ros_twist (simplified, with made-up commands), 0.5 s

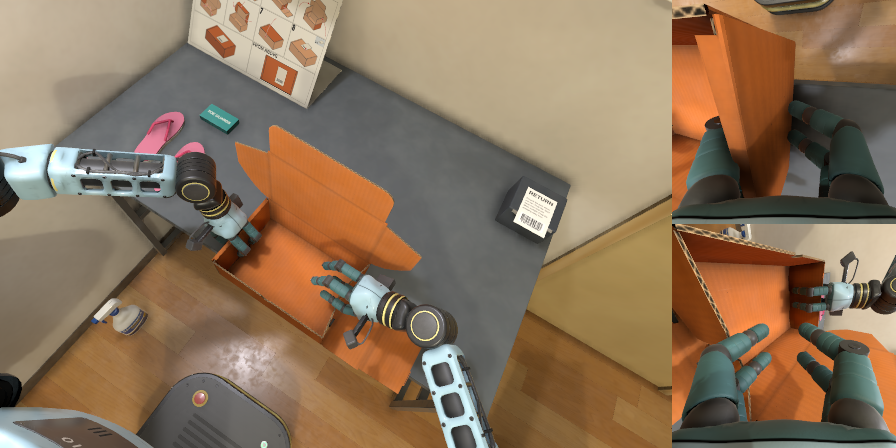R 485 -67 869, 3 86 -52, 5 51 86, 30, tips 18 -23 131, 19 23 131, -19 23 131, -19 -23 131. L 478 145 784, 0 -30 -95, 2 95 -30, 7, tips 19 12 127, 19 -12 127, -19 -12 128, -19 12 127. Base. Camera 273 -130 1564, 42 15 -90, 52 -85 11

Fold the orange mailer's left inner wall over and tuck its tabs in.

right_twist: {linear: {x: 0.000, y: 0.000, z: 0.000}, angular: {x: 0.00, y: 0.00, z: 0.00}}
right_gripper: {position: 0.036}
right_thumb: {thumb_x: 0.000, thumb_y: 0.000, thumb_z: 0.000}
right_index: {index_x: 0.000, index_y: 0.000, index_z: 0.000}
right_middle: {middle_x: 0.000, middle_y: 0.000, middle_z: 0.000}
right_ring: {ring_x: 0.000, ring_y: 0.000, ring_z: -0.002}
left_twist: {linear: {x: 0.009, y: 0.003, z: 0.088}, angular: {x: -0.02, y: 0.00, z: 0.00}}
left_gripper: {position: 0.001}
left_thumb: {thumb_x: 0.000, thumb_y: 0.011, thumb_z: 0.001}
left_index: {index_x: 0.000, index_y: -0.008, index_z: -0.002}
left_middle: {middle_x: 0.000, middle_y: -0.006, middle_z: -0.002}
left_ring: {ring_x: 0.000, ring_y: 0.011, ring_z: 0.001}
cmd_vel: {linear: {x: 0.000, y: 0.000}, angular: {z: 0.000}}
